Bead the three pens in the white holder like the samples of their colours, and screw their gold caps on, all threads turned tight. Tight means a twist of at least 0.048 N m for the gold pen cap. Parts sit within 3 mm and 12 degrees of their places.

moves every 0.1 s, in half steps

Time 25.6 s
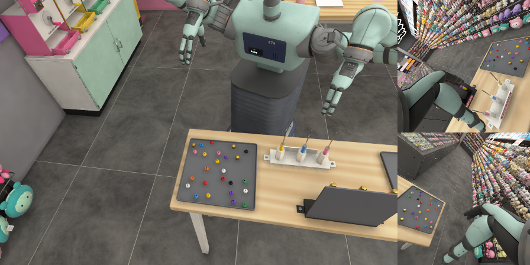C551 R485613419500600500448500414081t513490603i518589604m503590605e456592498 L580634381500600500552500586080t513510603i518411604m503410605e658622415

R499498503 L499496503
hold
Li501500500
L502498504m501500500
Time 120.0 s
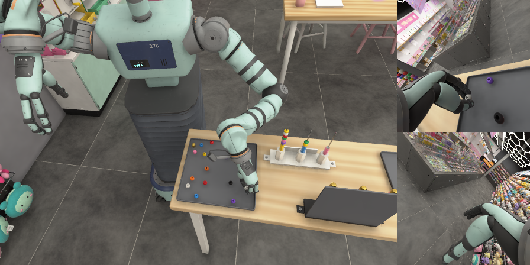C551 R418588340500600500499500400081t513490603i518589604m503590605e357561404 L521691346500600500443500582009t513473605i520451605m506451605e553664423

L541418527500510500500
L554416534500512500500
L557420537500514500500
L563422539500514500500
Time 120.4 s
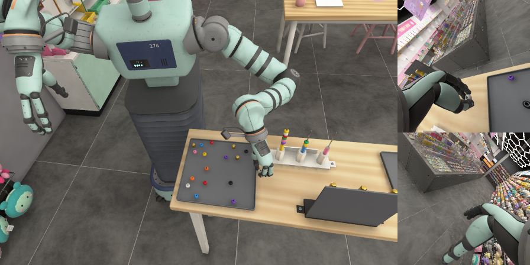C551 R418588340500600500499500400081t513490603i518589604m503590605e357561404 L532674352500600500451500587009t513473605i520451605m506451605e564653430

L565424540502514499500
L566426542502516499500
L566430542500516500500e522470556
L569434543500516500500e513484551
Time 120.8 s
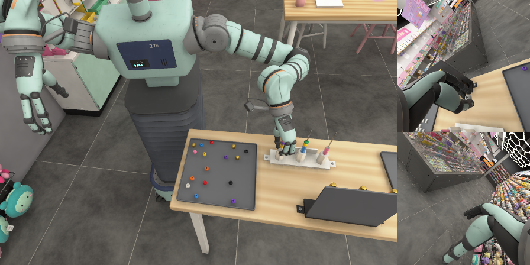C551 R418588340500600500499500400081t513490603i518589604m503590605e357561404 L547659361500600500461500592009t513473605i520451605m506451605e572643443

L574438545502514499500e509490547
L577448546502512499500e504500540
L575462546499510498500e497512537
L560482538e495518527
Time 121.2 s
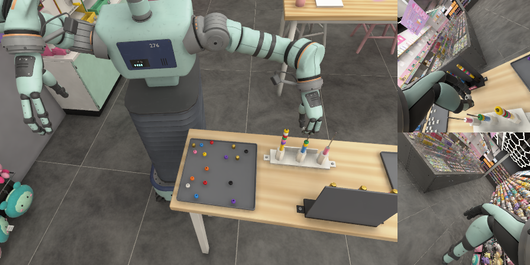C551 R418588340500600500499500400081t513490603i518589604m503590605e357561404 L564648370500600499471500596009t513473605i520451605m506451605e572643453

L542498529502502499500e494518516
L523502516
hold
hold
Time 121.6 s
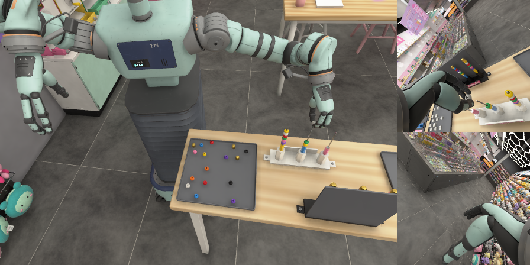C551 R418588340500600500499500400081t513490603i518589604m503590605e357562404 L570648374500600500472500596009t513473605i520451605m506451605e572646456

L496498502
hold
hold
hold
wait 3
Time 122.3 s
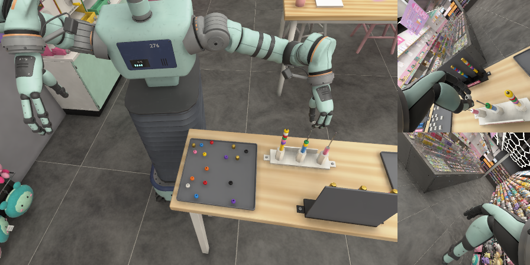C551 R418588340500600500499500400081t513490603i518589604m503590605e357562404 L570648374500600500472500596009t513473605i520451605m506451605e572646456

hold
L498512501
L497526499
L497524499
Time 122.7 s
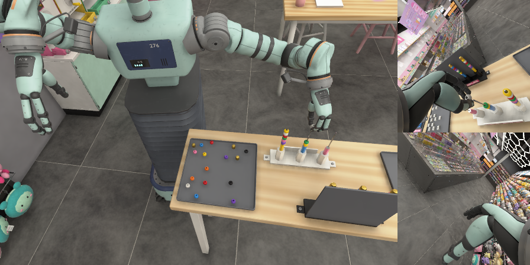C551 R418588340500600500499500400081t513490603i518589604m503590605e357562404 L570652373500600500472500596009t513473605i520451605m506451605e571648456

L498518501
L496514502
L496514502
L499530503e483532501
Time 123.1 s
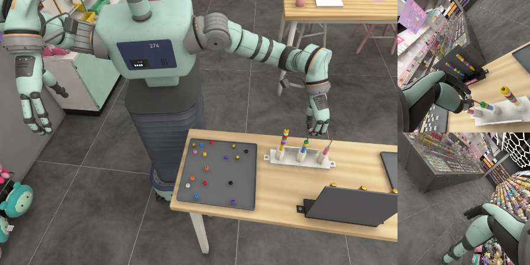C551 R418588340500600500499500400081t513490603i518589604m503590605e357561404 L570657373500600500472500596009t513473605i520451605m506451605e569652457

L499546503e475544503
L497546504e476542505
L497538504
L498522501t500499500m500501500
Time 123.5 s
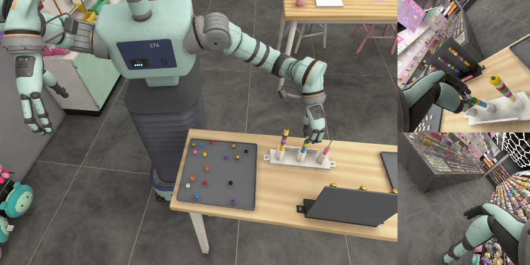C551 R418588340500600500499500400081t513490603i518589604m503590605e357561404 L570666373500600500472500596009t513473605i520451605m506451605e564660458

L498508501t500501500i500499500m500499500
Lt500502500i500498500m500498500
Lt500502500i500497500m500497500
Lt500503500i500497500m500497500
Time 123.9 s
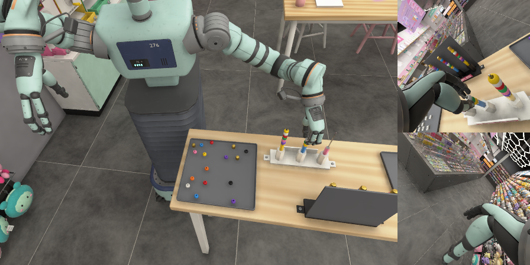C551 R418588340500600500499500400081t513490603i518589604m503590605e357561404 L570667373500600500472500596013t513475605i520449605m506449605e564661458

Lt500502500i500497500m500496500
Lt500501500i500497500
Le512480512
Le525456526
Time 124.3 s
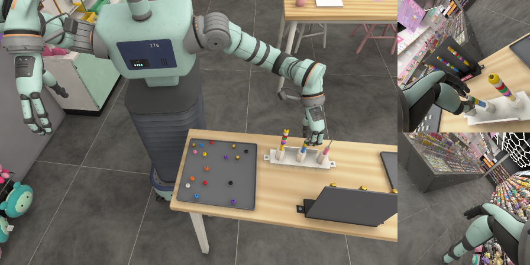C551 R418588340500600500499500400081t513490603i518589604m503590605e357561404 L570667373500600500472500596018t513476605i520446605m506446605e565659459

Le528448527
hold
Le506488504
hold
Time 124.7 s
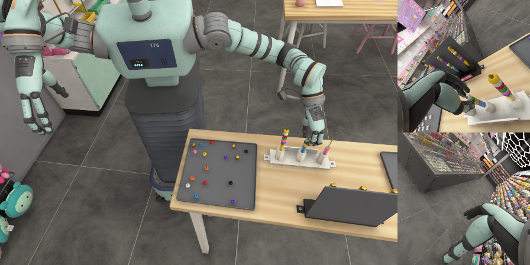C551 R418588340500600500499500400081t513490603i518589604m503590605e357561404 L570667373500600500472500596018t513476605i520446605m506446605e569652463

hold
hold
hold
Le511472510
Le525436524
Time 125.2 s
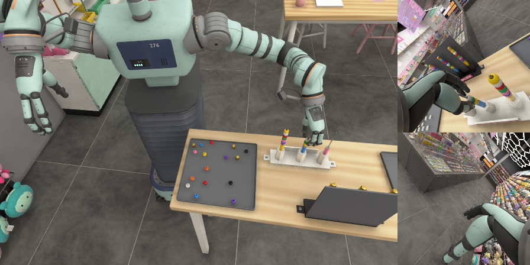C551 R418588340500600500499500400081t513490603i518589604m503590605e357561404 L570667373500600500472500596018t513476605i520446605m506446605e570649464

Le526420523
Le523416520
L499486503e517424512
L498464501e511446504
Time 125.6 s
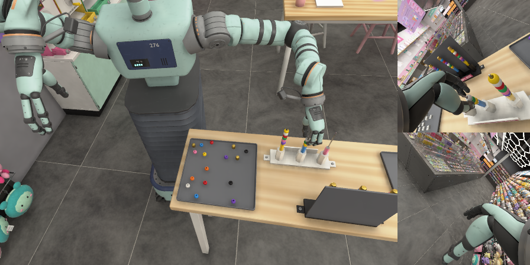C551 R418588340500600500499500400081t513490603i518589604m503590605e357561404 L570666373500600500472500596018t513476605i520446605m506446605e575632468

L494440501e506460490
L482420500499502498500
L461418496500506500500
L428442492500510500500
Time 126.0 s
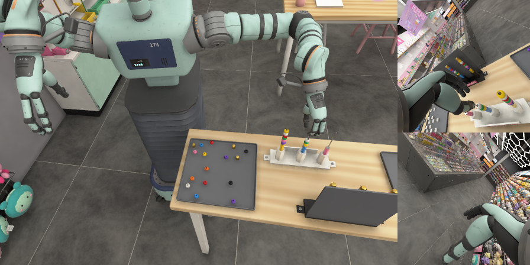C551 R418588340500600500499500400081t513490603i518589604m503590605e356561404 L566652372500600500474500597018t513476605i520446605m506446605e576623466

L400472490500514500500
L390498492500518500500
L394520499500520500500
L399536506498522501500
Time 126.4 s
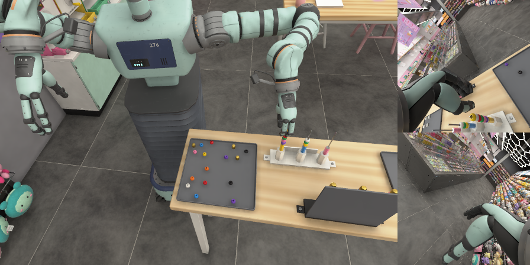C551 R418588340500600500499500400081t513490603i518589604m503590605e357561404 L544651371501600500486500599018t513476605i520446605m506446605e576614459

L403550510499522503500
L408562512501522502500
L414566514500520500500
L422568517498516501500e446360410
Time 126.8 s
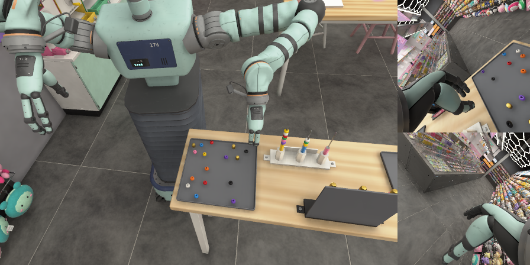C551 R418588340500600500499500400081t513490603i518589604m503590605e357561404 L524664373501600500502500600018t513476605i520446605m506446605e574601448

L426572522498512501500e419362386
L425580529501510502500
L432578525502506504500
L453562518
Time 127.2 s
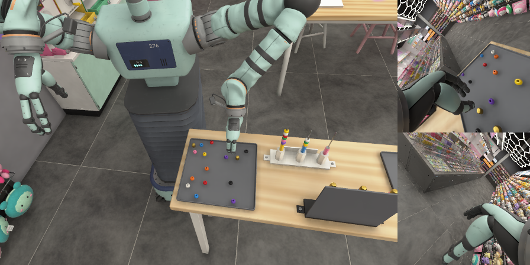C551 R418588340500600500499500400081t513490603i518589604m503590605e357561404 L509681378502600500508500600018t513476605i520446605m506446605e558584423

L475542512
L491520509
hold
hold
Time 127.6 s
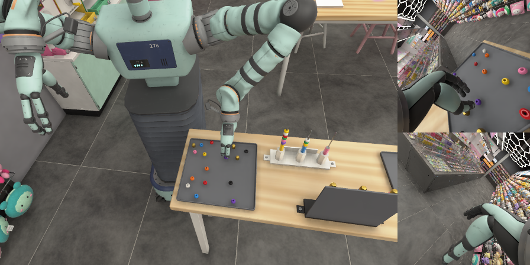C551 R418588340500600500499500400081t513490603i518589604m503590605e357561404 L506687379500600500508500600018t513476605i520446605m506446605e555587417

L498496501
hold
hold
hold
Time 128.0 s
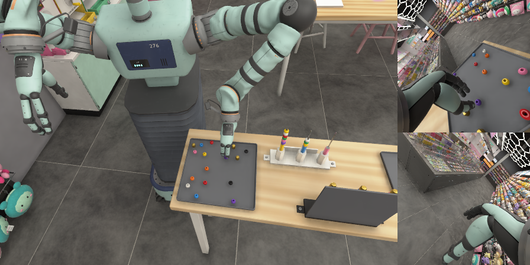C551 R418588340500600500499500400081t513490603i518589604m503590605e357561404 L506687379500600500509500600018t513476605i520446605m506446605e555587417

hold
L501520502500496500500
L500542500500490500500
L498542501500488500500
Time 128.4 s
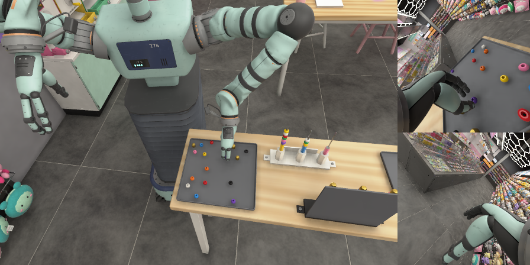C551 R418588340500600500499500400081t513490603i518589604m503590605e357561404 L506693379500600500504500600018t513476605i520446605m506446605e553591413

L498530501500490500500t500496500i500502500m500503500e475518465
L499518503500494500500t500494500i500504500m500505500e476506474
L499508503t500494500m500505500e483502484
L499502503t500494500i500504500m500506500e489502490
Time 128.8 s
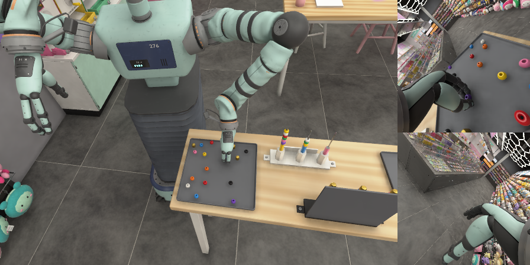C551 R418588340500600500499500400081t513490603i518589604m503590605e357561404 L506697379500600500500500600010t513472605i520449605m506449606e549593408

Lt500499499i500504500m500501499e496502495
Li500503500m500500499
Lt500497499i500499500m500502499
hold
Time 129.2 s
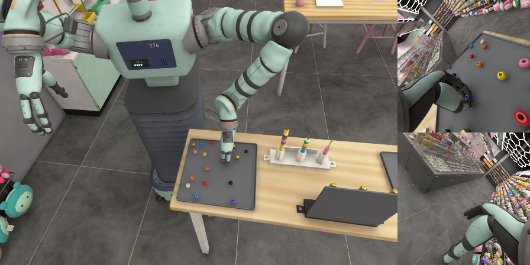C551 R418588340500600500499500400081t513490603i518589604m503590605e357561404 L506697379500600500500500600009t512472605i520450605m506450605e549593407

L501494502
L501486502
L504470500
L511454495500498500500
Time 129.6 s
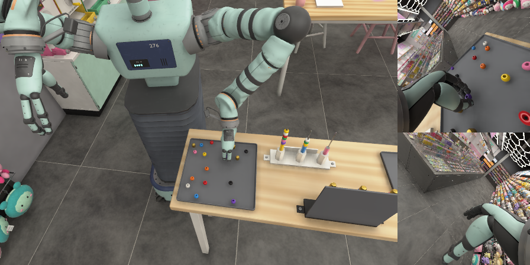C551 R418588340500600500499500400081t513490603i518589604m503590605e357561404 L507693378500600500500500600009t513471605i520449605m506450606e550591410

L525436484500496500500e519452549
L541424474499494498500
L553422471499490498500e540468581
L561424471500490500500
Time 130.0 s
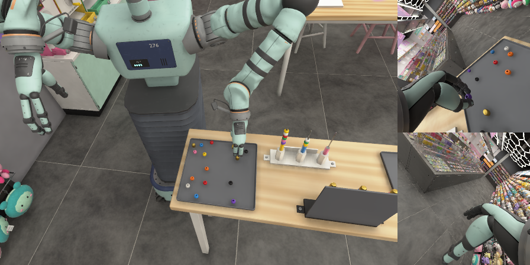C551 R418588340500600500499500400081t513490603i518589604m503590605e357561404 L517677372500600500494500600009t513471605i520449605m506450606e557582424

L569426472500488500500
L570428476499488498500e528496573
L571432482499488498500e511482561
L574434487501488497500e484454545
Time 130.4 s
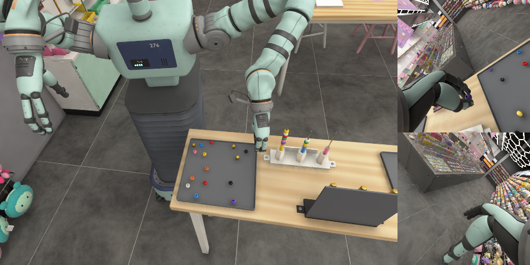C551 R418588340500600500499500400081t513490603i518589604m503590605e357561404 L532663367499600500486500599009t513471605i520449605m506450606e564580441

L580436495501488497500
L587440501501486497500e457438536
L593444509499486498500e478468542
L594454517499488498500e493488545
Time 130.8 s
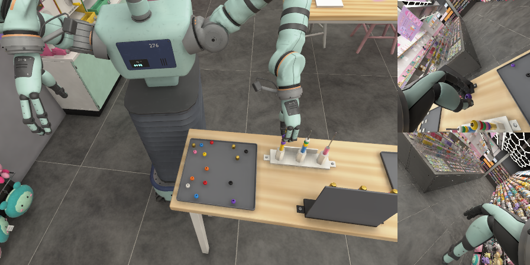C551 R418588340500600500499500400081t513490603i518589604m503590605e357561404 L551651367499600500477500597009t513471605i520449605m506450606e557568451

L592468527501492497500e496494537
L586478532501494497500e498498532
L569486529501494497500
L547492524
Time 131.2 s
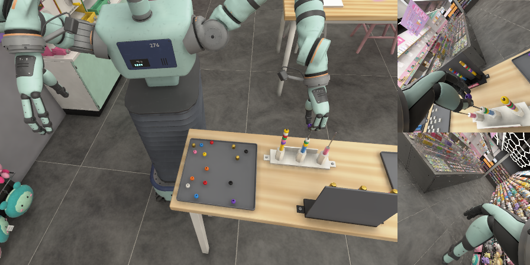C551 R418588340500600500499500400081t513490603i518589604m503590605e357561404 L568648372499600500472500596009t513471605i520449605m506450606e556568459

L523494516
L505496506
hold
hold
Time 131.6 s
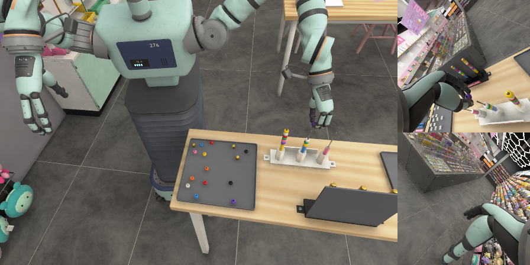C551 R418588340500600500499500400081t513490603i518589604m503590605e357561404 L570648373500600500472500596009t513471605i520449605m506450606e557568460

hold
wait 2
L499512503
L500528504
L499526503
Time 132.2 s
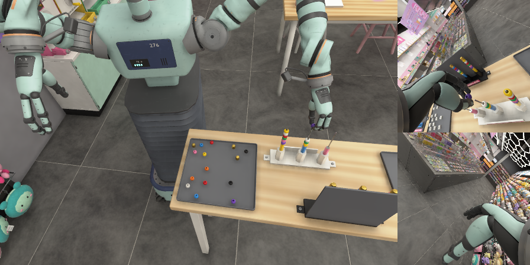C551 R418588340500600500499500400081t513490603i518589604m503590605e357561404 L570651374500600500472500596009t513471605i520449605m506450606e557568459

L496518502
L497514504
L497514504
L497522504
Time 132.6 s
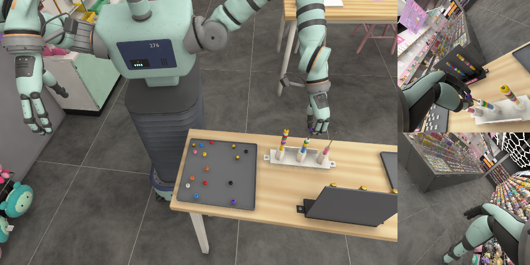C551 R418588340500600500499500400081t513490603i518589604m503590605e357561404 L570656374500600500472500596009t513471605i520449605m506450606e558569456

L499532503
L498532501
L498526501t500498500
L499516503t500499500m500501500
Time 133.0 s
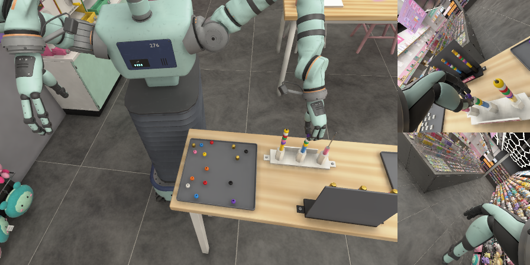C551 R418588340500600500499500400081t513490603i518589604m503590605e357561404 L570663374500600500472500596009t513471605i520449605m506450606e560572453

L499504503t500501500i500499500m500499500
L497498504t500501500i500498500m500498500
Lt500502500i500497500m500498500
Lt500503500i500497500m500497500
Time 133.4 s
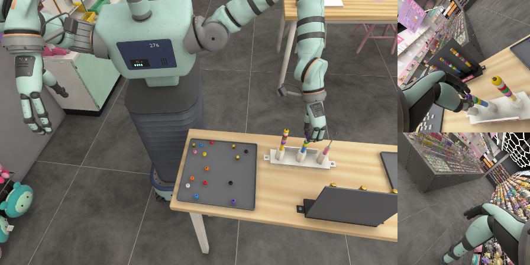C551 R418588340500600500499500400081t513490603i518589604m503590605e356561404 L570664374500600500472500596012t512472605i520447605m506449606e561573453

Lt500504500i500497500m500496500
Li500499500
hold
Li500501500m499500500
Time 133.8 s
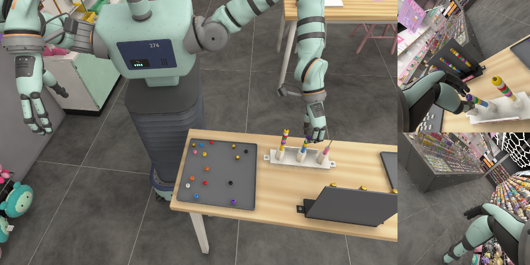C551 R418588340500600500499500400081t513490603i518589604m503590605e357561404 L570664374500600500472500596019t512476605i520445605m506445606e561573453

Lt500500499e511516510
Lm500501499e521530521
Le522534523
Le520532519
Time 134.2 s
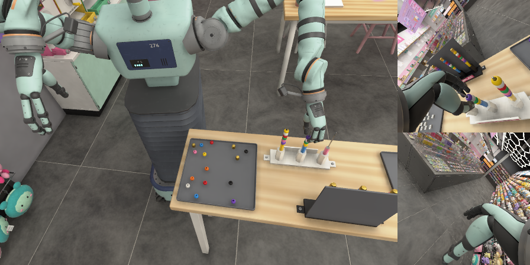C551 R418588340500600500499500400081t513490603i518589604m503590605e357561404 L570664374500600500472500596017t512476604i520446605m506446605e564578457

Le518530516
Le516530515
Le513530514
Le512528512
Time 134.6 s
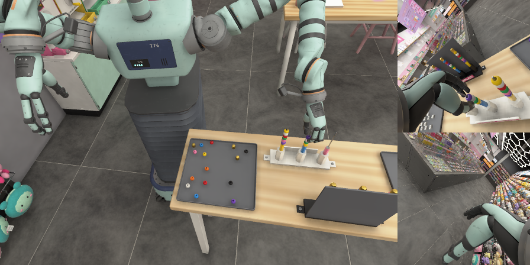C551 R418588340500600500499500400081t513490603i518589604m503590605e356562404 L570664374500600500472500596018t512476604i520446605m506446605e567584461

Le511526510
Le511528510
Le509528509
Le509528509
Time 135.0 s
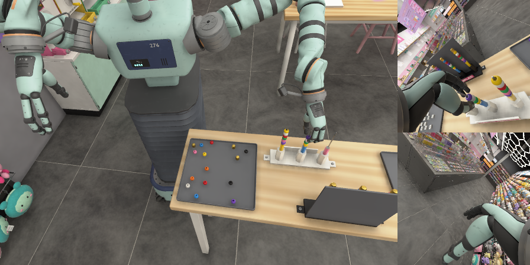C551 R418588340500600500499500400081t513490603i518589604m503590605e357561404 L570664374500600500472500596018t512476604i520446605m506446605e569590464

hold
hold
hold
hold
L498474501
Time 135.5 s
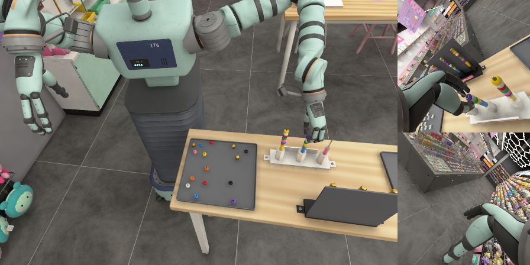C551 R418588340500600500499500400081t513490603i518589604m503590605e356561404 L570664374500600500472500596018t512476604i520446605m506446605e570592465

L496448502e498504514
L487428495
L471424485
L444454471
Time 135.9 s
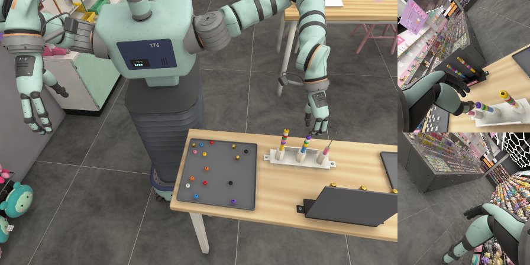C551 R418588341500600500499500400081t513490603i518589604m503590605e356561404 L568653373500600500472500596018t512476604i520446605m506446605e570592467

L423490459
L412514455
L410528459
L410534465498502501500
